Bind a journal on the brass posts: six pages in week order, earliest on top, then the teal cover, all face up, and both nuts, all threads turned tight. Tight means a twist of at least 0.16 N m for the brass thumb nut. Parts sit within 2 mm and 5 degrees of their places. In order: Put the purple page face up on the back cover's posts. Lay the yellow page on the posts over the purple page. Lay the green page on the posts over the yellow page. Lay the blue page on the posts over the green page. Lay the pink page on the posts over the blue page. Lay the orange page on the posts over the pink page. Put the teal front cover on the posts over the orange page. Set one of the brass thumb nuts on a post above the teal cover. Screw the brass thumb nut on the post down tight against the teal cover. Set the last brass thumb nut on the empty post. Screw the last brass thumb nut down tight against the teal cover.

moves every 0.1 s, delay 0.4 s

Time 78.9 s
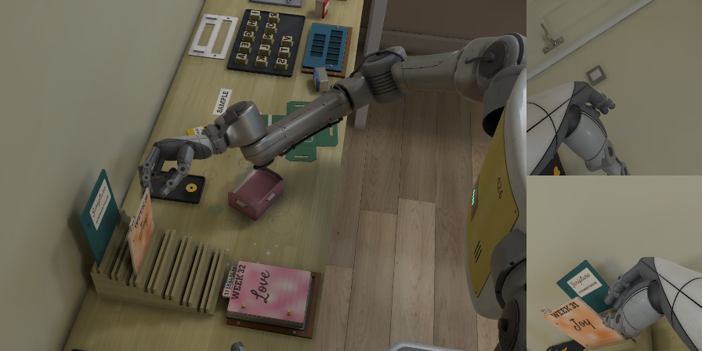C549 R449753460467526409406495532012t516536634i526564635m507565635r489543572e571737529 L483701339433488573574502568104t509510633i525388635m506387635r489387631e566677251

R499499484
R498499482
R498499483
R499498487
R500498493
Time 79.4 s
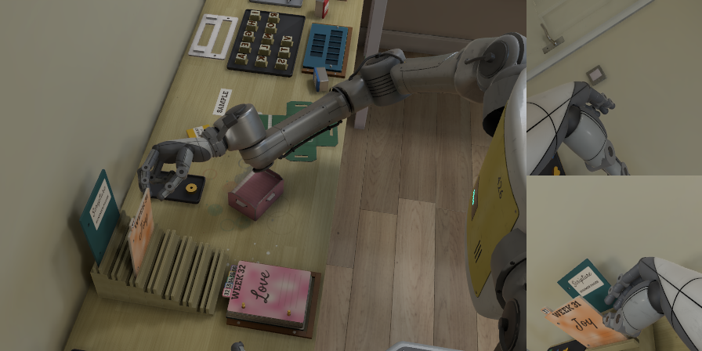C549 R449753458467525409406496533012t516536634i526564635m507565635r489543572e570738527 L483701340433488573573502568104t509510633i525388635m506387635r489387631e566677251

hold
hold
hold
Rt504520494i497483493m499483491
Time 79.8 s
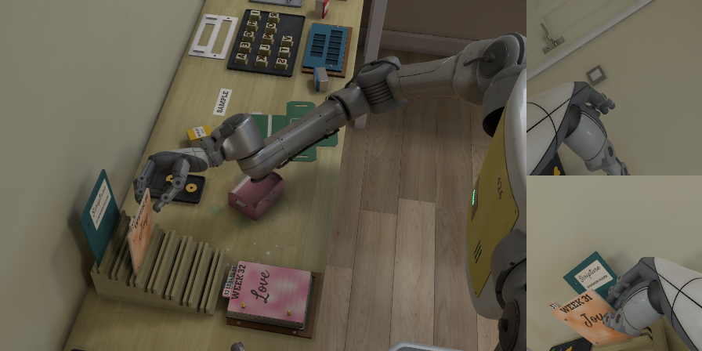C549 R448753451467525409406496533012t516536634i526564635m507565635r489543572e568740524 L483701339433488573573502568104t509510633i525388635m506387635r489387631e566677251

Rt505526491
Ri497485493m499484490
Rt507534483i497484491m499485489
hold
hold
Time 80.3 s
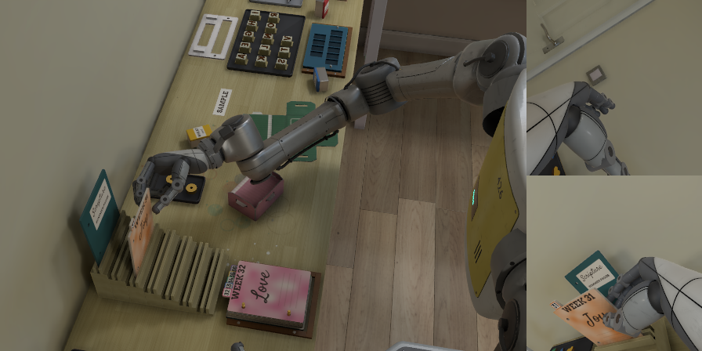C549 R448753450467525409406496533005t517540634i525561634m507561633r489543572e568741523 L483701339433488573573502568104t509510633i525388635m506387635r489387631e566677251

hold
Rm500486491
Ri492486492
hold
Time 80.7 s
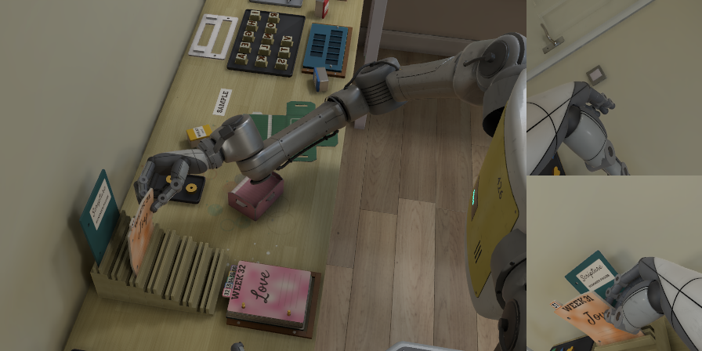C549 R448753450467525409406496533000t517542633i528556632m507557631r489543572e568740523 L483701339433488573573502568104t509510633i525388635m506387635r489387631e566677251

hold
R501493500
R502484500
R503472500
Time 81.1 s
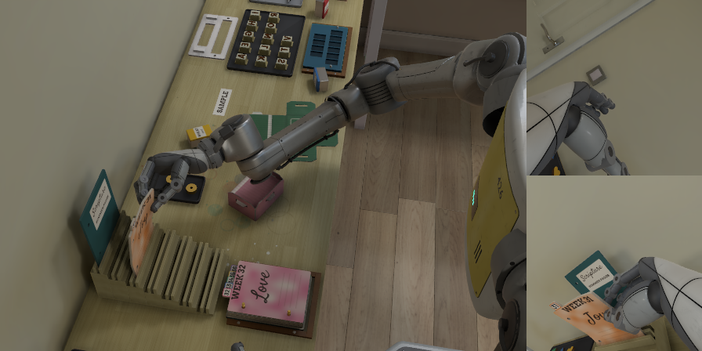C549 R448753450467525409406496533000t517542633i529555632m507557631r489543572e568740523 L483701339433488573573502568104t509510633i525388635m506387635r489387631e566677251

R504465500500500499500
R508467500499500496500
R513473499499500493500e493464523
R518484498498500489500e495461524
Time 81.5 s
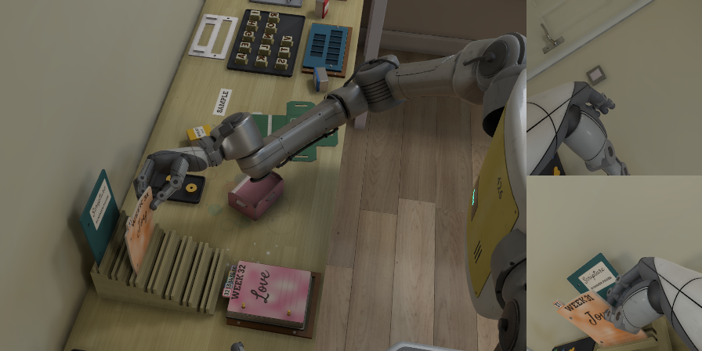C549 R448750450467525409406496533000t517543633i526556632m507556631r489543572e567739525 L483701339433488573573502568104t509510633i525388635m506387635r489387631e566677251

R521494498497500485500e496460522
R523499498497500483500e498460520
R525500498497500483500e498462517
R525502498497501482500e499466514
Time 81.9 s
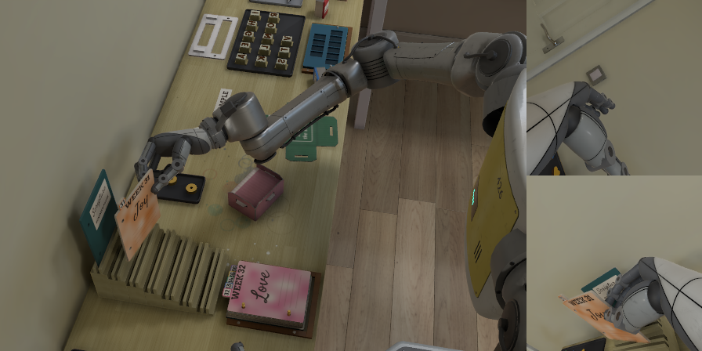C549 R450738450468526409406499533000t517542633i526556632m507557631r489543572e565727533 L483701339433488573574502568104t509510633i525388635m506387635r489387631e566677251

R525504498498500482500e498466512
R524505498498500482500
R524507498497500482500
R523508498497500482500
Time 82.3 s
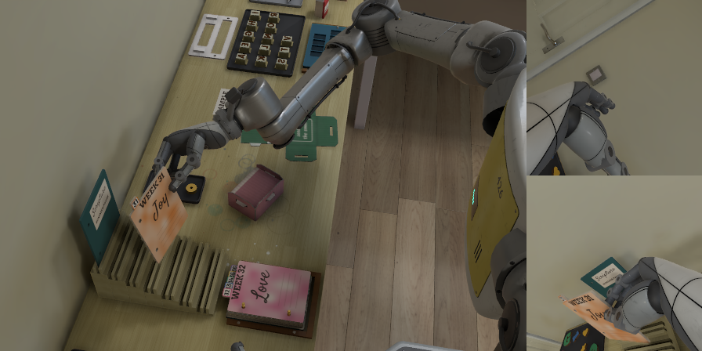C549 R459736449473529408408521534000t517542633i526556632m507557631r489543572e565712542 L483701340433488573573502568104t509510633i525388635m506387635r489387631e566677251

R523510498497500482500
R523512498498500481500
R522514498498500481500
R521515498497500482500e491476499
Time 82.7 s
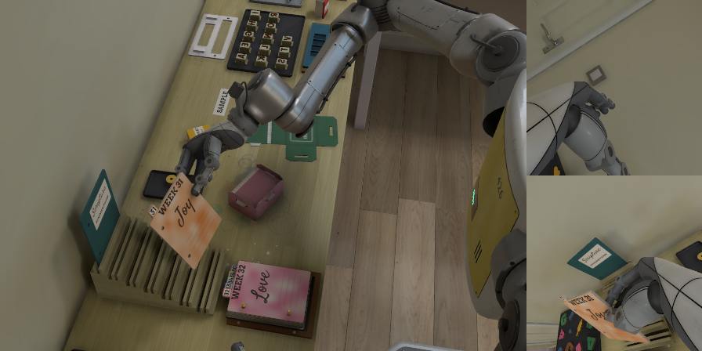C549 R470739448480531407419549533000t517542633i526556632m507557631r489543572e565699546 L483701339433488573573502568104t509510633i525388635m506387635r489387631e566677251

R522517498497500482500e489477497
R521519498498500482500
R520520498498500482500
R520522498498500482500
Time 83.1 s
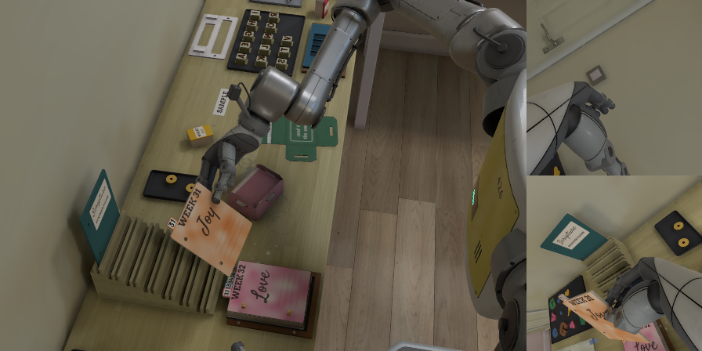C549 R479743447487531406433568531000t517542633i526556632m507557631r489543572e563689548 L483701340433488573573502568104t509510633i525388635m506387635r489387631e566677251

R521523498497500482500
R521523498497500482500
R521523498498501482500
R519521498498501484500
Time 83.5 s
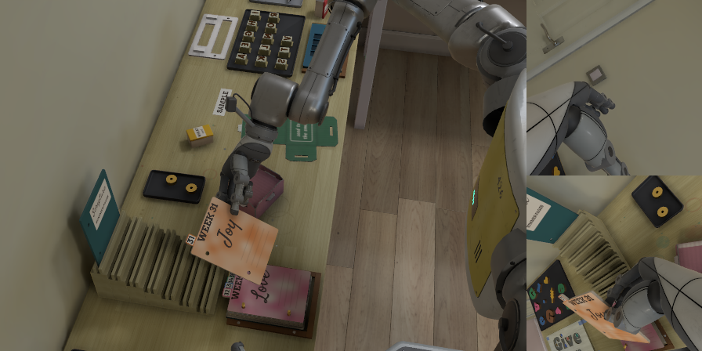C549 R489752446495529404457586528000t517542633i526556632m507557631r489543572e560681546 L483701340433488573573502568104t509510633i525388635m506387635r489387631e566677251

R517518498498500486500
R513513499499500489500
R509509499499500492500
hold
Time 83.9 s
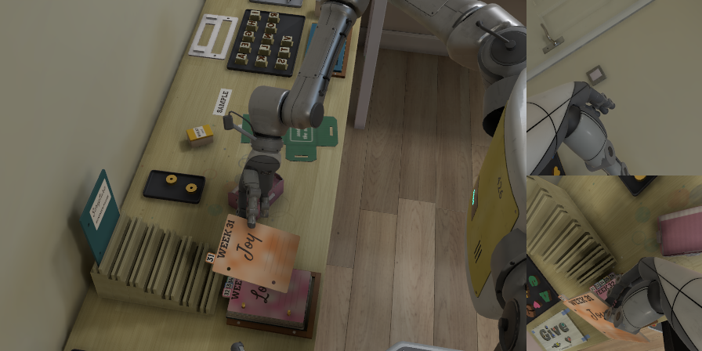C549 R497762445501525403481595524000t517542633i526556632m507557631r489543572e555680544 L483701339433488573573502568104t509510633i525388635m506387635r489387631e566677251

R502501500
hold
hold
R501502499499500499500
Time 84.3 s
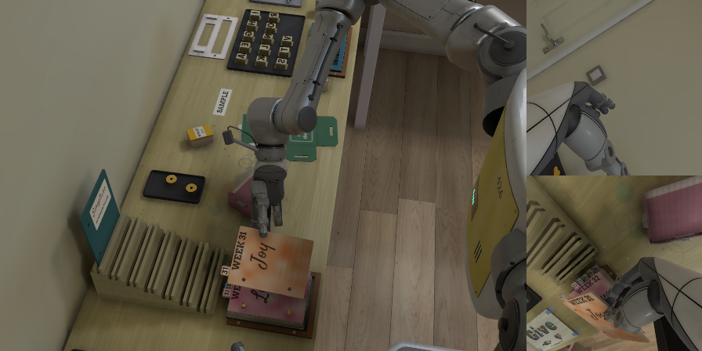C549 R503768445504522402498598522000t517542633i526556632m507557631r489543572e554683543 L483701339433488573573502568104t509510633i525388635m506387635r489387631e566677251

R500505497497500499500
R499510495494500498500
R499513493493500497500
R499513490495500498500
R499511489497500499500e491514491
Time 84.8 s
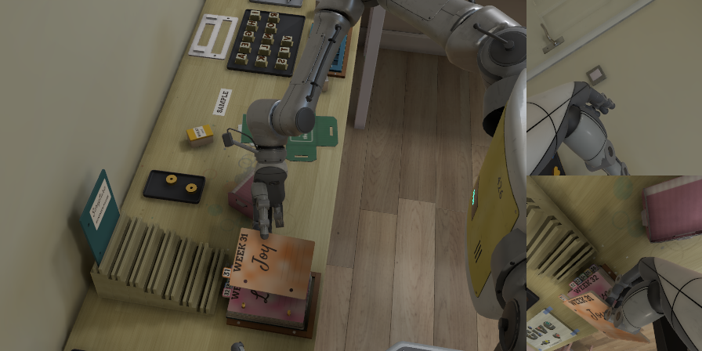C549 R503769444504521402499598521000t517542633i526556632m507557631r489543572e553684542 L483701339433488573573502568104t509510633i525388635m506387635r489387631e566677251

R499509491
R500507495
R501506498
R501505500500500500500
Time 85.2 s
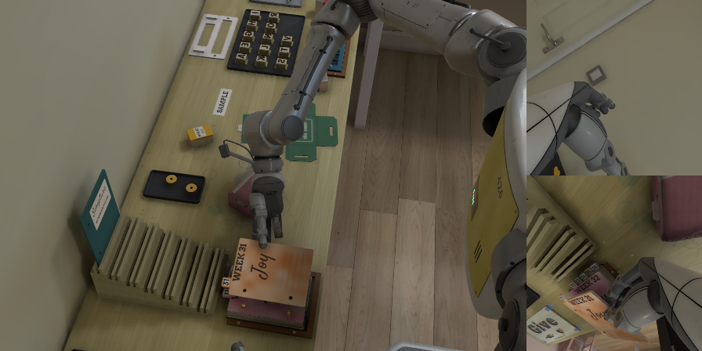C549 R502774441505513401503599513000t517542633i526556632m507557631r489543572e552692540 L483701340433488573573502568104t509510633i525388635m506387635r489387631e566677251

R501504500
R501503499
R501502498
R500501499
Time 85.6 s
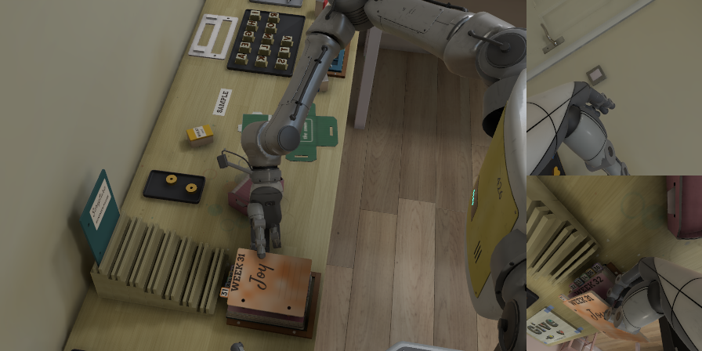C549 R502777438505512401503599512000t517542633i526556632m507557631r489543572e550695538 L483701339433488573573502568104t509510633i525388635m506387635r489387631e566677251

R501501500
R502501501
R502501501
R501501502
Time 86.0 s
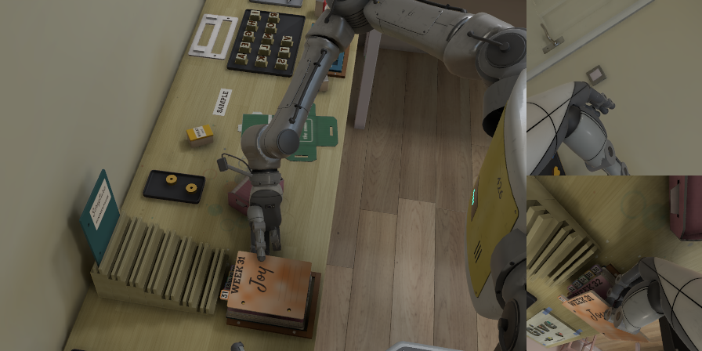C549 R502779438505512401503599512000t517542633i526556632m507557631r489543572e550696538 L483701339433488573573502568104t509510633i525388635m506387635r489387631e566677251

R500501501
R500501500501500500500
R500501500506500499500
R501500500511500498500
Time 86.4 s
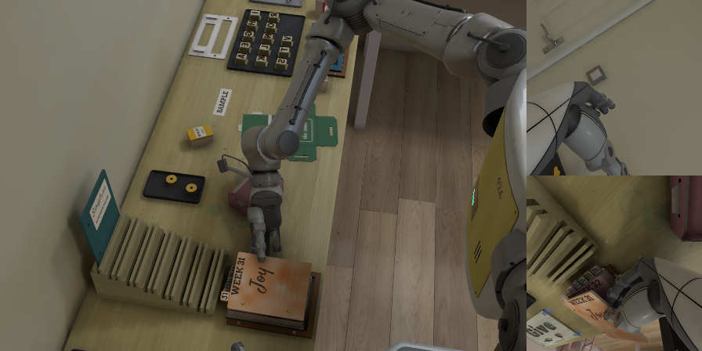C549 R502780438505512401503599512000t517542633i526556632m507557631r489543572e550697537 L483701339433488573574502568104t509510633i525388635m506387635r489387631e566677251

R501499499515500497500
R501498499517500497500
R501497499518500497500e476472483
R501498499517500497500
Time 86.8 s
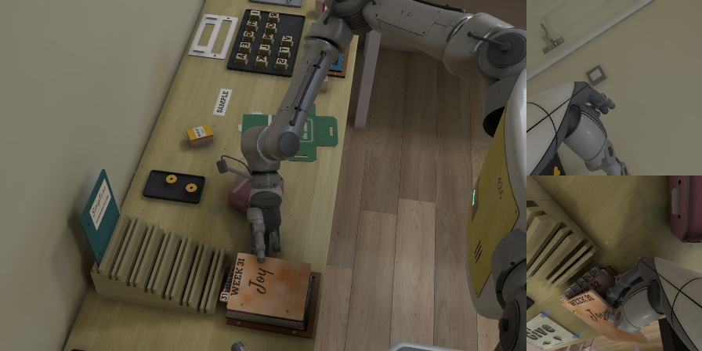C549 R502781438506515401504599515000t517542633i526556632m507556631r489543572e548695537 L483701340433488573573502568104t509510633i525388635m506387635r489387631e566677251

R501499500511500498500
hold
hold
hold
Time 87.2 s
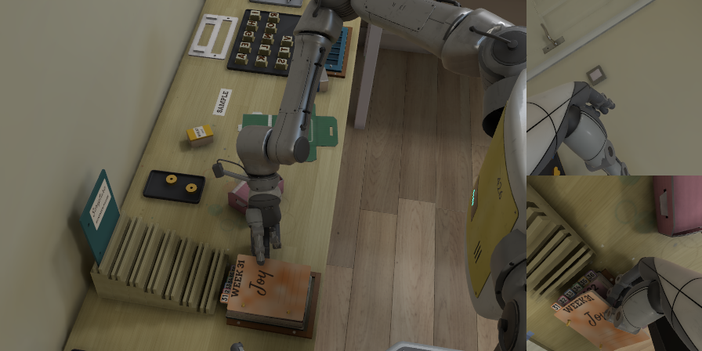C549 R501781438506534406507593535000t517542633i526556632m507556631r489543572e539684531 L483701339433488573573502568104t509510633i525388635m506387635r489387631e566677251

R501499502t504518493i498492496m499493496
R501499503t500501500i500499500m500499500
R502499506501500500500t500499500i500501500m500501500
R502498509502500500500
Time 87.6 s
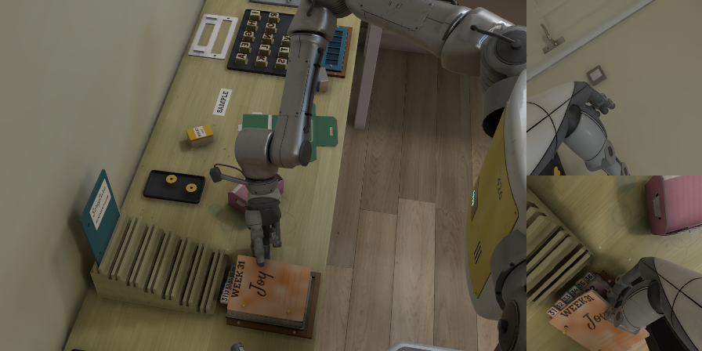C549 R501781438507546411509588546000t517542633i526556632m507556631r489543572e536681528 L483701339433488573573502568104t509510633i525388635m506387635r489387631e566677251

R504496515504500500500t500500499i500501499
R505492521505499501500i500501500m500501499
R505483523504499505500t500498500i500502501m500502501e512481513
R502475523503498510500t499497500i500504502m500504502e520478518
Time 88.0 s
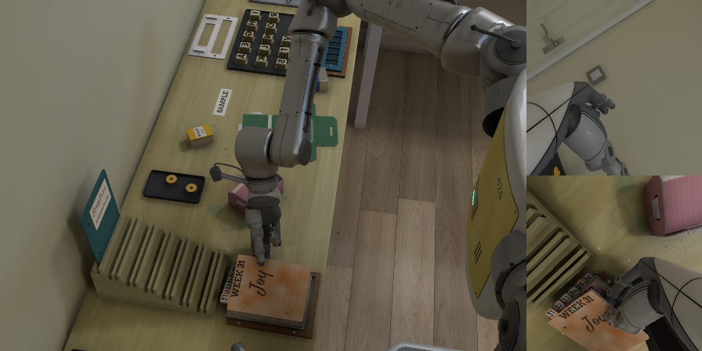C549 R502781438507546412510588547002t517540634i527558633m507558632r489543572e536681529 L483701339433488573574502568104t509510633i525388635m506387635r489387631e566677251

R495471520502497515500t499497501i499504503m500504504e523481519
R487471517501497518500i499504502m500504503
R478475513500497519500
R472481510500497518500m500502501
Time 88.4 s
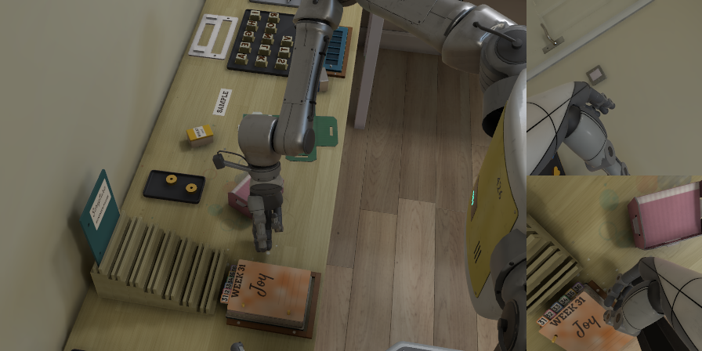C549 R503778446506552415507585552003t517540633i527559632m507559631r489543572e540675533 L483701339433488573574502568104t509510633i525388635m506387635r489387631e566677251

R468484508500496519500i500501500
R467485507500496519500
R468485506500497519500e511520507 Le499502500
R467485506499497520500e512530507
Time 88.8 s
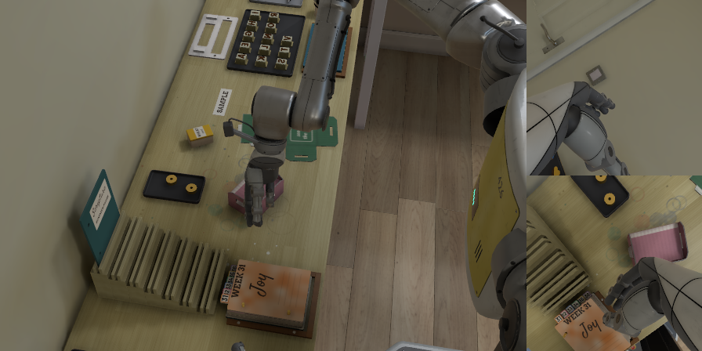C549 R498768453498554416487583554010t516537634i526563635m507563634r489543572e550670540 L483701339433488573574502568104t509510633i525388635m506387635r489387631e566677251

R467487507499497520500e514536507
R467488508500498520500e512539504
R466487507500498519500e509536501
R466488506500497519500e506535498
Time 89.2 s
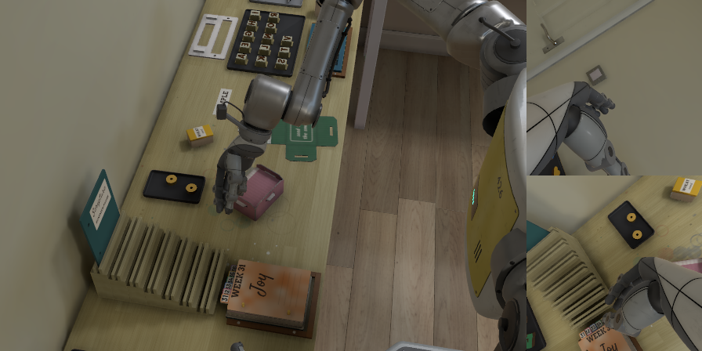C549 R482760456488553416459575553012t516537634i526565635m507565635r489543572e553674543 L483701339433488573574502568104t509510633i525388635m506387635r489387631e566677251

R466489506499497520500e505539495
R466491506499498520500
R466492506499498520500
R466492505500497520500
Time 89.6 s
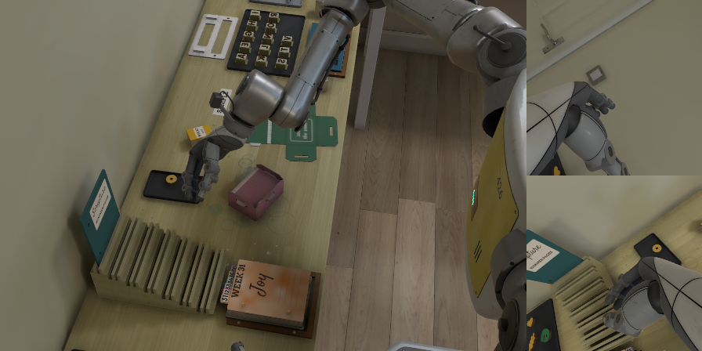C549 R469755459479549415440562551012t516537634i526565635m507565635r489543572e558688545 L483701340433488573574502568104t509510633i525388635m506387635r489387631e566677251

R466492505500497520500
R466493505499497519500
R469494504499498518500
R472494504500499516500
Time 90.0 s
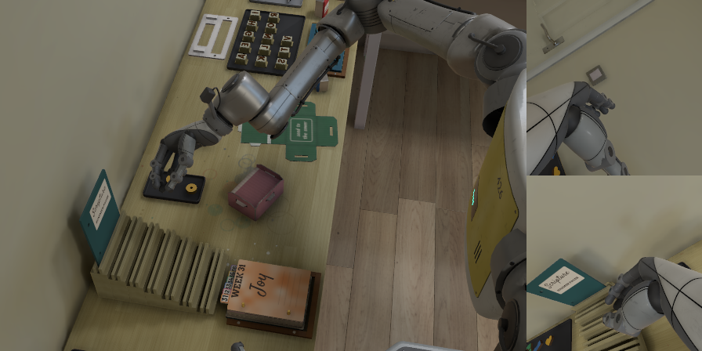C549 R454750461471542414423543547012t516537634i526565635m507565635r489543572e559702542 L483701339433488573574502568104t509510633i525388635m506387635r489387631e566677251

R479496503499499513500
R486497502499499509500
R494499502
hold
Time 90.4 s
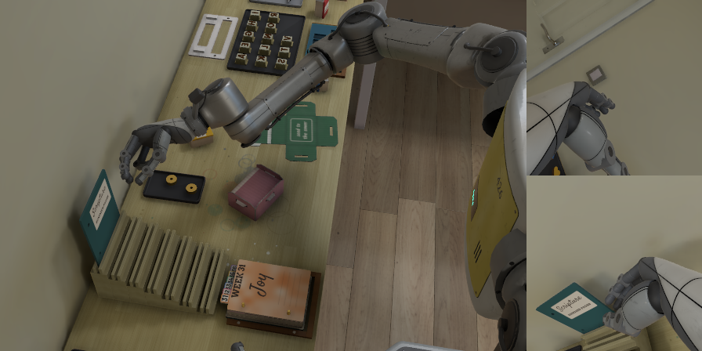C549 R438746463465533412411517542012t516537634i526565635m507565635r489543572e557717535 L483701340433488573573502568104t509510633i525388635m506387635r489387631e566677251

R501499500
hold
hold
hold
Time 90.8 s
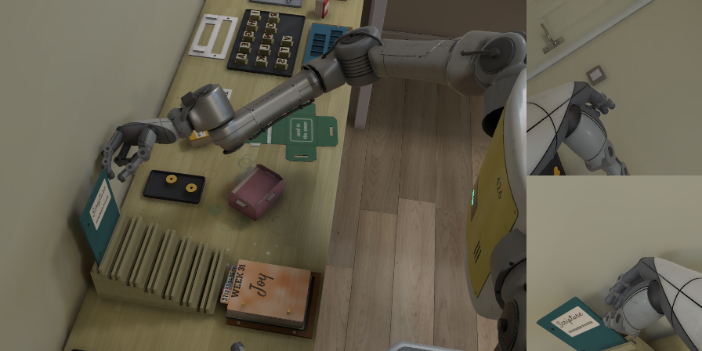C549 R431745464463528411408505540012t516537634i526565635m507565635r489543572e555724528 L483701339433488573573502568104t509510633i525388635m506387635r489387631e566677251

R500499495
R499499489500500501500
R498498483
R498499482
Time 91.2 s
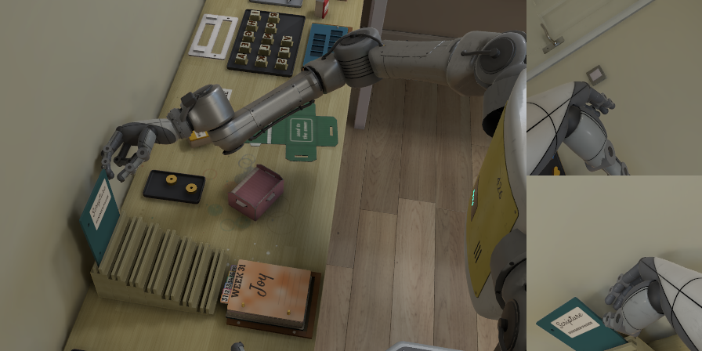C549 R430745464462527411409505540012t516537634i526565635m507565635r489543572e555725528 L483701339433488573573502568104t509510633i525388635m506387635r489387631e566677251

R498499483
R499499487
R500499493
hold
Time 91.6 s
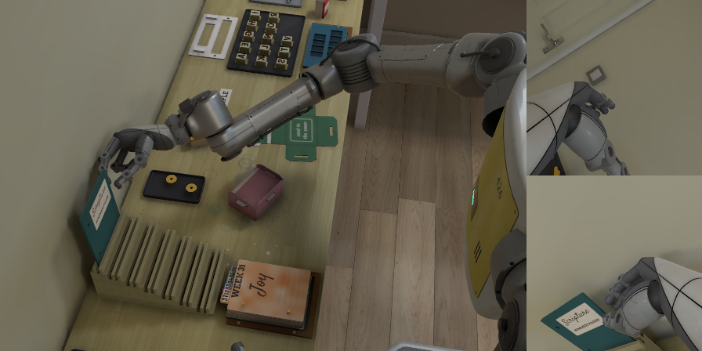C549 R430745460462527411409505540012t516537634i526565635m507565635r489543572e554727526 L483701339433488573573502568104t509510633i525388635m506387635r489387631e566677251

hold
hold
Rt504522493i497483493m498483491
Rt505526491
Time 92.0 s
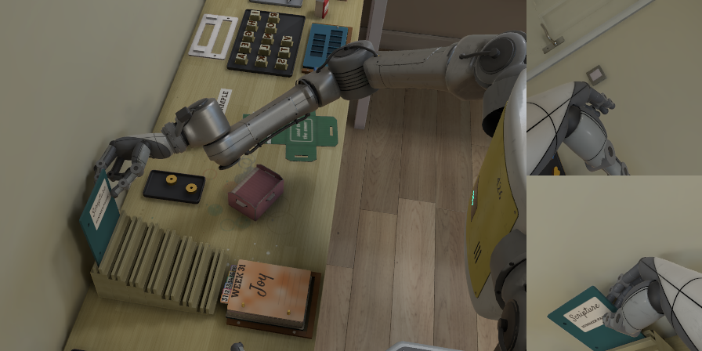C549 R429745454462527412409504540012t516537634i526565635m507565635r489543572e552729522 L483701339433488573573502568104t509510633i525388635m506387635r489387631e566677251

Rt505524491i497485493m499484490
Rt507534482i497483491m500484489
Rt507534482
Rm500484490
hold
